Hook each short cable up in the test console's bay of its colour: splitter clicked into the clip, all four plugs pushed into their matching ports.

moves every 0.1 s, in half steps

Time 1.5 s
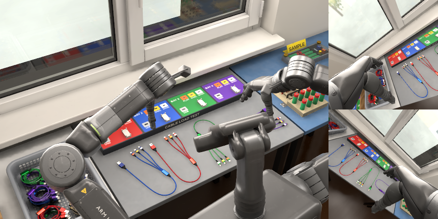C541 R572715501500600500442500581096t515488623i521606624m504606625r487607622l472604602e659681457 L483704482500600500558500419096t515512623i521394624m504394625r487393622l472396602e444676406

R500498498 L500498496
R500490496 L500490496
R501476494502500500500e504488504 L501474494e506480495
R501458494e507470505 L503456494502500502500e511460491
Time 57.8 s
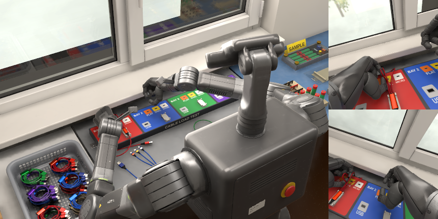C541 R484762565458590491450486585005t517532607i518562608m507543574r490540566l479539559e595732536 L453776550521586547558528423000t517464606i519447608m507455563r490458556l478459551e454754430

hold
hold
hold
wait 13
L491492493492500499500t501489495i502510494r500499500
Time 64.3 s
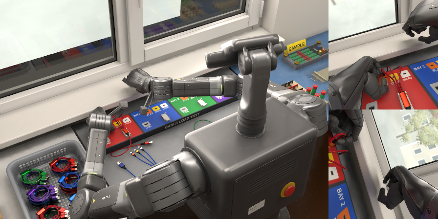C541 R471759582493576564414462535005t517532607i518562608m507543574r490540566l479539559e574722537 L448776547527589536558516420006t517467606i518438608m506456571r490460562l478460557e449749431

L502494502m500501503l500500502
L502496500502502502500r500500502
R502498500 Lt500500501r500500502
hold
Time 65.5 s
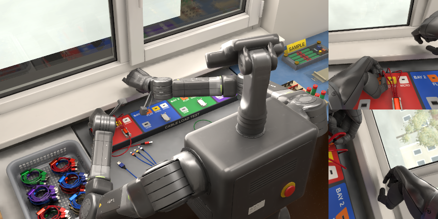C541 R471759583493576565414462535005t517532607i518562608m507543574r490540566l479539559e574722537 L449776548532583546574508433000t517463607i519446609m506457574r490460566l479461560e454753432

Lt501498497i501503497m500500499r500500498l500500499
L502500500t501495496i501505496m500500497r500500497l501500497
L502498500t501493496i501506496
Lt501493497i501506497m500500497r500500497l501499497
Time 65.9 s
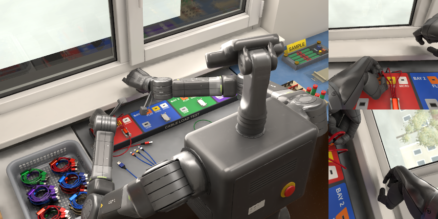C541 R471759583493576565414462535005t517532607i518562608m507543574r490540566l479539559e574722537 L450776549532583546575507434000t517463605i519446607m506457571r490460564l479461557e455754432

Lm500500497r500500497l501500497
Lm500500497
Li501507497m500500497r500500497l500500498
Lt501493497m500500497l500500498
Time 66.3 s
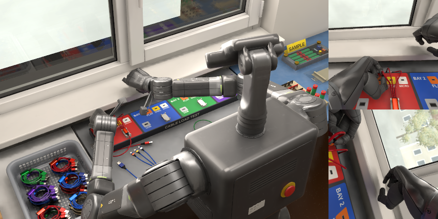C541 R471759583493576565414462535005t517532607i518562608m507543574r490540566l479539559e574722537 L449776548532583546575507434000t517463606i519447608m506457567r490460560l479461554e455754432

Lt501490495i501510495m500500497r500499497l500499498
L498490496497508508500t503481488i504517488m500499498
L493484493494518517500t504473480i504524479m500499498l500499499
L491488491490524521500t505473479r500499499l500499499
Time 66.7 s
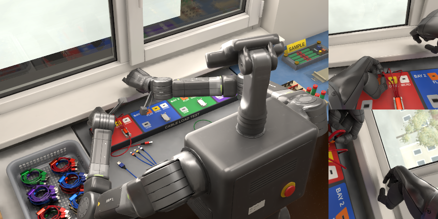C541 R471759583493576565414462535005t517532607i518562608m507543574r490540566l479539559e574722537 L449775548530585542570510430000t517463606i520447608m506456565r490459558l479460552e453752432

L491496491488524521500t506472478i505526476m500499498
L495504492491516515500r499499499l500499499
L500508496497508506500r499499499
hold
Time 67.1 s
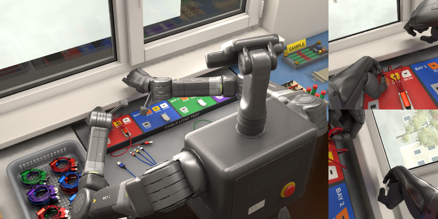C541 R471759583493576565414462535005t517532607i518562608m507543574r490540566l479539559e574722537 L447776546525591534560513421000t516462606i519446609m506455563r490458557l478458551e449749432

hold
Lr500499499
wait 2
L502502498500500502500
hold
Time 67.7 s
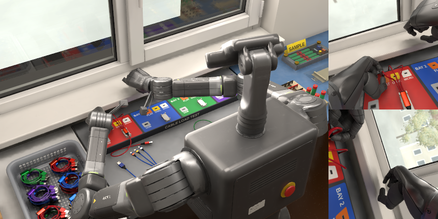C541 R471759583493576565414462535005t517532607i518562608m507543574r490540566l479539559e574722537 L447776546525591534560513421000t516462606i519446609m506455563r490457556l478458551e449749432

L504504498498500502500
L504508498
L502510498498500502500
L502512496
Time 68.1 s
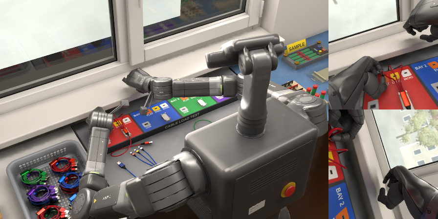C541 R471759583493576565414462535005t517532607i518562608m507543574r490540566l479539559e574722537 L447776546524591534560514421000t516462606i519446609m506455563r490457556l478458551e449749432

L502514496498500502500
L502516496496498502500
L502520496
L502518496
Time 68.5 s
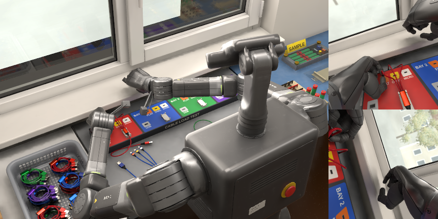C541 R471759583493576565414462535005t517532607i518562608m507543574r490540566l479539559e574722537 L447777546522592533560514421000t516462606i519446609m506455563r490457556l478458551e450749433

hold
L501512494
hold
hold
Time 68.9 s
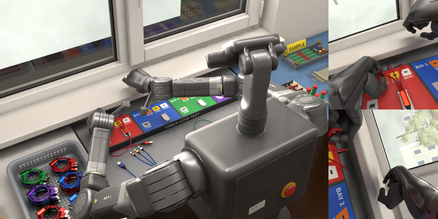C541 R471759583493576565414462535005t517532607i518562608m507543574r490540566l479539559e574722537 L447777546522592533560514421000t516462606i519446609m506455563r490457556l478458551e450749432

L502506498t504485491i503516489
L502502500t499500500i500501500
L504498502t500501500i500499500
L502494500t500502500i500498500
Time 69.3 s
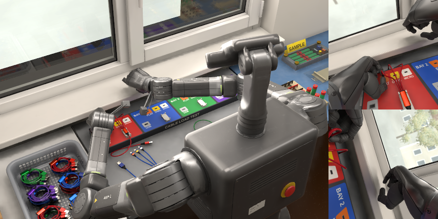C541 R471759583493576565414462535005t517532607i518562608m507543574r490540566l479539559e574722537 L447778546522592532560513421000t516463606i519446609m506455563r490457556l478458551e450749433

L489488493500502502500t500502500i500497500
L474478482t500503500i500497500
L459454474501502506500t501506500i499493499m500501504r500500503l500502502
L449438471501502514500t501503500m500500506r500501504l501503503e460468478
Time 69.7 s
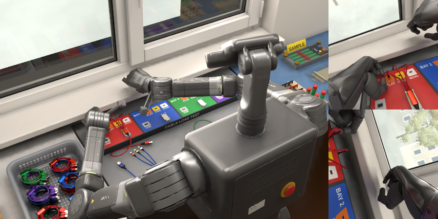C541 R471759583493576565414462535005t517532607i518562608m507543574r490540566l479539559e574722537 L442773543521592532559514421003t516466606i519442609m506455564r490457557l478459551e447747430

L444442479505506536500i499496499m500500506l500501504
L445464487507510554500m500500506r500502506l500501503
L449480493508514564500i500501500m500501505l500500502
L449486495508514566500i500501500m500501504r500501505l501500502
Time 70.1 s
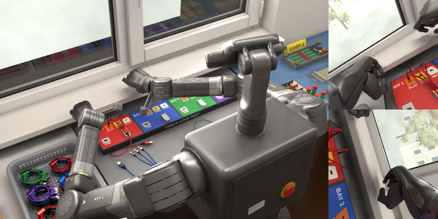C541 R471759583493576565414462535005t517532607i518562608m507543574r490540566l479539559e574722537 L431765541497594535549532419006t517468606i518438608m506456571r490459562l478461555e441743425

L449490495510514565500m500500502r500500502l501500502
L451492495510512563500m500500501r500500502
L459492494509510553500m500500501r500500501l500500502
L467494495506508542500
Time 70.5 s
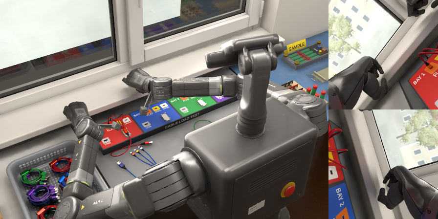C541 R471759583493576565414462535005t517532607i518562608m507543574r490540566l479539559e574722537 L418763540457579544518555419006t517468606i518438608m506456574r490460566l479461558e440744420

L482496498502506524500l500500502
L496498500501502510500
hold
hold
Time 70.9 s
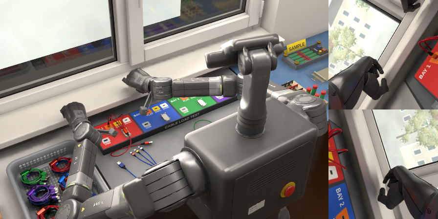C541 R471759583493576565414462535005t517532607i518562608m507543574r490540566l479539559e574722537 L415762540450573546510558419005t517468606i518438608m506456574r490460566l479461560e441745419

hold
R495494488491488495500t500502499i500498499
R486490477481476488500t501507497i501494497m500500498r500501498l500500499
R479484468472464481500t500503499i500498499m499500500r500501500l501500500
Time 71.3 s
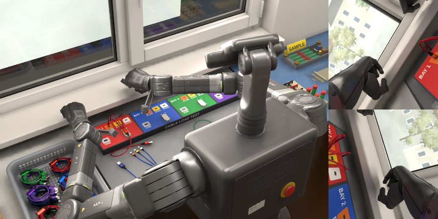C541 R470759581492579561412466532004t517533606i518561607m507543574r490540566l479539559e574719538 L415762540450573546510558419005t517468606i518438608m506456574r490460566l479461560e441745419

R474484462468458475500t501507497i501494497m500500498r500500498l500500498
R470484455470450477500t500497502i500502502m500500502r500500501l500500501e470452505
R465488447474446480500e463470495
R462496437487442487500i499504502
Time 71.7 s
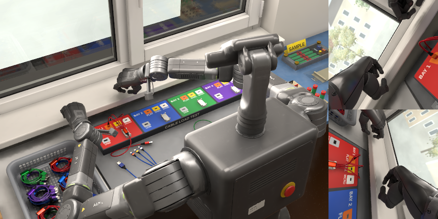C541 R463757571489592538401487503000t518536606i519558607m507543574r490540565l478539559e569709540 L415763540450573546510558419005t517468606i518438608m506456574r490460566l479461560e441745419

R462500435502440498500 L502496498
R466512435515442509500
R468522441526448518500
R472536456528462521500
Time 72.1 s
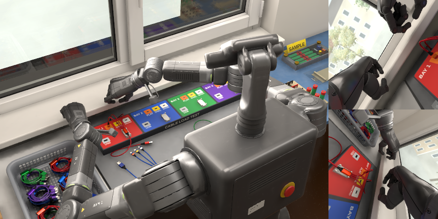C541 R454759558471588538408486462003t518534607i518560608m507543575r490541566l478539560e565713537 L415762540450573546510558419005t517468606i518438608m506456574r490460566l479461560e441745419

R476544476526474520500
R480548496517488514500
R485542507511496509500
R491536509
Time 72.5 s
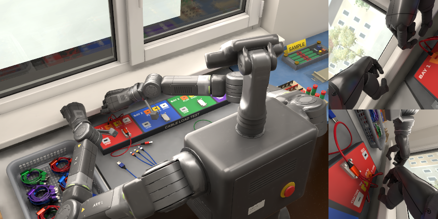C541 R449768556458579545415483450003t518534607i518560608m507543575r490541566l478539560e564721534 L415762540450573546510558419005t517468606i518438608m506456574r490460566l479461560e441745419

R495528509
R498524504
R498520504
R500512500
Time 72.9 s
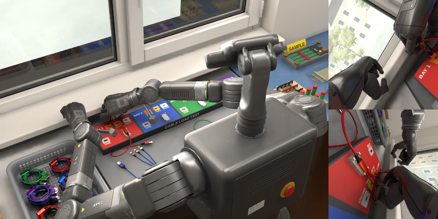C541 R447774558457578546415483450003t518534607i518560608m507543575r490541566l478539560e561724531 L415762540450573546510558419005t517468606i518438608m506456574r490460566l479461560e441745419

R502504500
hold
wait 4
R502494500
hold
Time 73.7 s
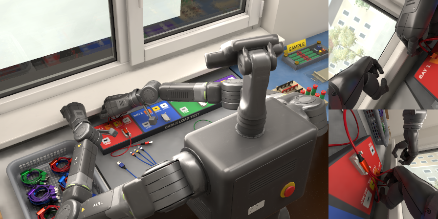C541 R447775558457578546415483450003t518534607i518560608m507543575r490541566l478539560e561725530 L415762540450573546510558419005t517468606i518438608m506456574r490460566l479461560e441745419

hold
hold
Rt499503500i500498501
Rt500506500i501495501
Rt500505500i501495500
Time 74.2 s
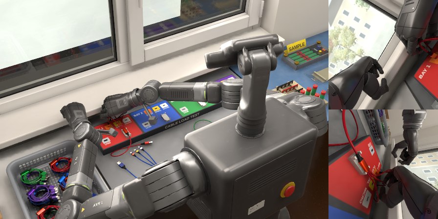C541 R447775558457578546415483450000t517538607i519557609m507543575r490541566l478539560e560725530 L415762540450573546510558419005t517468606i518438608m506456574r490460566l479461560e441745419

Ri501494500
Ri500494499
hold
Rt500503499i501495498
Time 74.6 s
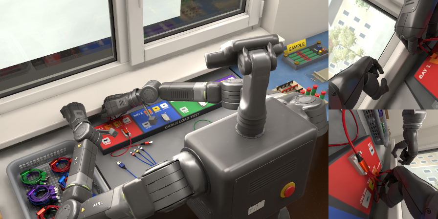C541 R447775558457578546415483450000t518538607i519553609m507543575r490541566l478539560e560725530 L415762540450573546510558419005t517468606i518438608m506456574r490460566l479461560e441745419

R504498500t500505499i501495498
Ri501497499
Rt500502498i501497498m500500499
Rt500505496i501494496m500500497r500500498l501500498
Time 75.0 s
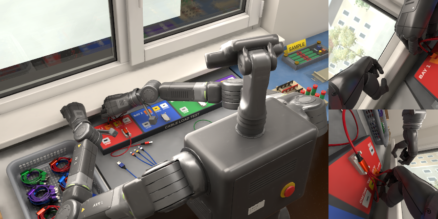C541 R447775558457578546415483450000t518539607i520553609m507543574r490541566l478539560e561725530 L415762540450573546510558419005t517468606i518438608m506456574r490460566l479461560e441745419

Rt500506495i501492495r500500497
Rt500507496m500500497l501500497
Rm500500497r500500497l501500497
Rm500500497r500500497
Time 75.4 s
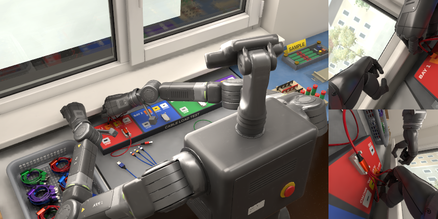C541 R447775558457578546415483450000t518539607i519552608m507543570r490540562l479539556e561725530 L415762540450573546510558419005t517468606i518438608m506456574r490460566l479461560e441745419

Rm500500497l500500498
Rm500500497r500500497l500500498
Rm500500497l500500498
Rt500506497i501495497m500500499
Rt500502498i500500498m500500502r500500502l500500502
Rt499497500i499505500m499500504r499500506l500501504
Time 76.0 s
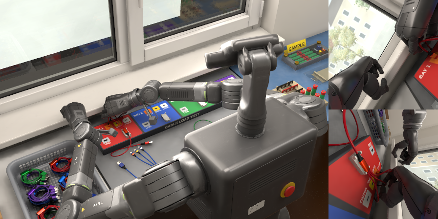C541 R447775558457578546415483450000t518539607i519552608m507543566r491540559l479539553e561725530 L415762540450573546510558419005t517468606i518438608m506456574r490460566l479461560e441745419

Rt499495500i499507500
Ri499507500m500500502l500500503
Rt500497500i499504500m500500502r500500502l500499503
Ri500501500m500500502r500500502l500500502
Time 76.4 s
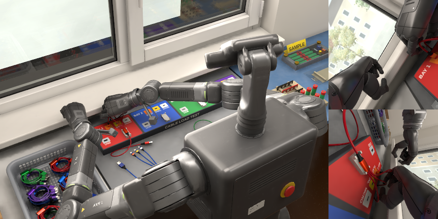C541 R447775558457578546415483450003t517534606i518560608m506543571r490540565l478539559e561725530 L415762540450573546510558419005t517468606i518438608m506456574r490460566l479461560e441745419

Rm500500502l500500501
R506484497m500500502
R509464493m500500502e514474519
R517440486493502495500
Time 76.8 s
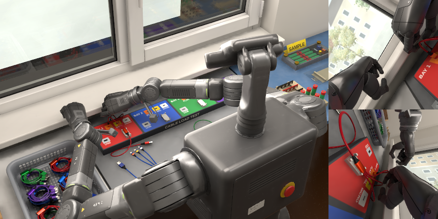C541 R448771557457578546415483450003t517534606i518560608m506543573r490540566l478539559e562723532 L415762540450573546510558419005t517468606i518438608m506456574r490460566l479461560e441745419

R526420479483504488500
R528418479478506482500t500501500
R526426481480504484500
R519450484485502487500
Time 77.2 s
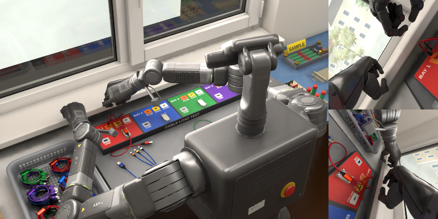C541 R453756553468588536412486455002t517534606i518560608m506543574r490540566l478539559e565712538 L415762540450573546510558419005t517468606i518438608m506456574r490460566l479461560e441745419

hold
R504492498
hold
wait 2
Rt501496505i499504506
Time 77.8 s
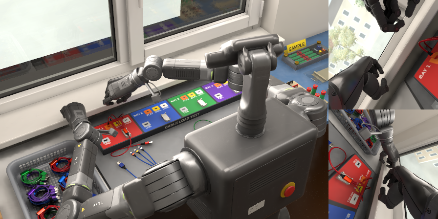C541 R454754552470589534412487455002t517534606i518560608m506543574r490540566l478539559e566710538 L415762540450573546510558419005t517468606i518438608m506456574r490460566l479461560e441745419

Rt500484515i497518516
Rt501467518i497535517
Rt498461512i498536509
Rt498469503i500527500
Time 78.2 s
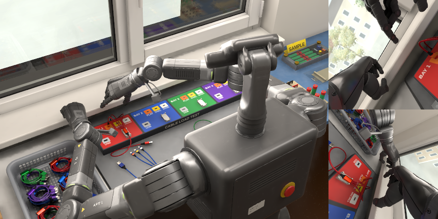C541 R454754552469589534412487455057t517498625i515598626m506543574r490540566l478539559e566710538 L415762540450573546510558419005t517468606i518438608m506456574r490460566l479461560e441745419

Rt497483498
hold
hold
Rt500503501i500497501
Rt500509501i500492501
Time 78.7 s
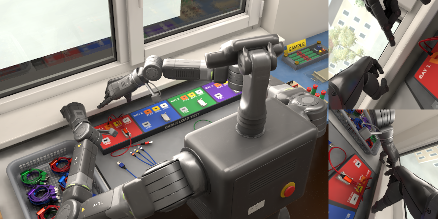C541 R454754552469589534412487455070t515488623i515603624m506543574r490540566l478539559e566710538 L415762540450573546510558419005t517468606i518438608m506456574r490460566l479461560e441745419

R502498500t500511501i500488501
Rt500511500i500490500
Rt500512500
Rt500513500i500494499
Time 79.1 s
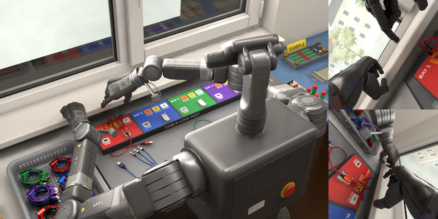C541 R454755552469589534412487455050t515502624i515590626m506543574r490540566l478539559e565710538 L415762540450573546510558419005t517468606i518438608m506456574r490460566l479461560e441745419

Rt500514500i500490500
Rt500512500i500489500
Rt500511500i500489500
Rt500509500i500488500
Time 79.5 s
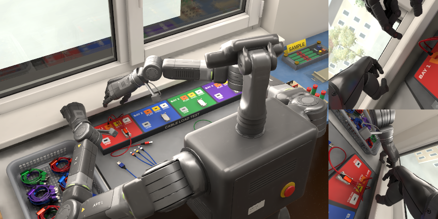C541 R454755552469589534412487455028t515517624i515578626m506543574r490540566l478539559e565710538 L415762540450573546510558419005t517468606i518438608m506456574r490460566l479461560e441745419

Rt500508500i500488500
Rt500509500i500487500
Rt500510500
Rt500509500i500493500
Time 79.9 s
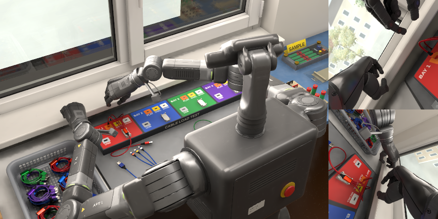C541 R454755552469589534412487455011t515528625i515564626m506543574r490540566l478539559e565710538 L415762540450573546510558419005t517468606i518438608m506456574r490460566l479461560e441745419

Rt500504500
Rt500499500
Rt500506498i501492497m500500499r500500499l501500499
Rt500502500i500499500m500500501r501500500l501500500
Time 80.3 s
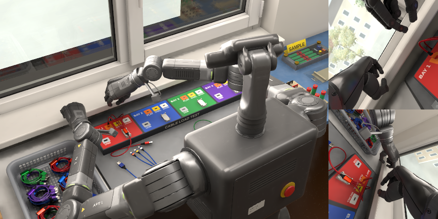C541 R454754552469589534412487455004t515532624i516559625m506543574r490540566l478539559e565710538 L415762540450573546510558419005t517468606i518438608m506456574r490460566l479461560e441745419

Ri500501500r501500500
Rr500500501
Rt500499500r499500500
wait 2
R502500500
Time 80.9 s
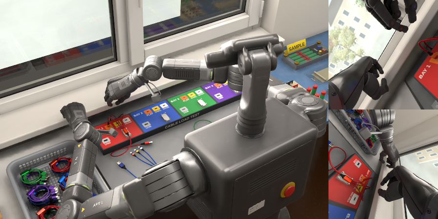C541 R454755552469589534412487455003t515534624i516559625m506543575r490540566l479539559e565710538 L415762540450573546510558419005t517468606i518438608m506456574r490460566l479461560e441745419

R500504500
R500506500
R500504500
R500504500
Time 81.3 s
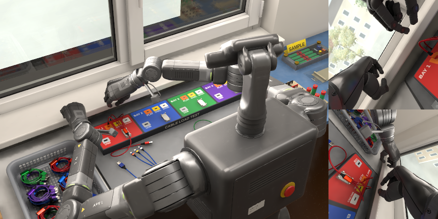C541 R453756553470589534412487455003t515534624i516559625m506543575r490540566l479539559e565711538 L415762540450573546510558419005t517468606i518438608m506456574r490460566l479461560e441745419

R500504500
R500506500
R500506500
R500506500
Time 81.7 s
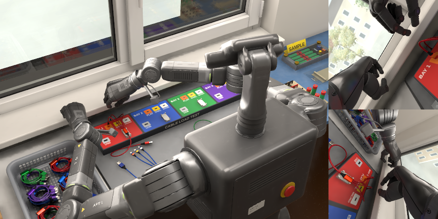C541 R453758553470589534412487455003t515534624i516559625m506543575r490540566l479539559e564712537 L415762540450573546510558419005t517468606i518438608m506456574r490460566l479461560e441745419

R500504500
R498504500
R498504502
R500504502
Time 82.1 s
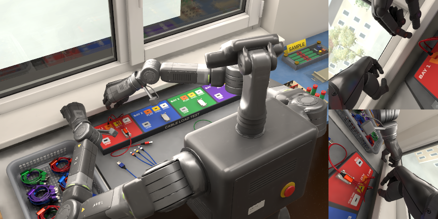C541 R452759553469589534412487455003t515534624i516559625m506543575r490540566l479539559e563713536 L415762540450573546510558419005t517468606i518438608m506456574r490460566l479461560e441745419

R500504500
R500504500
R500504500
R500504500
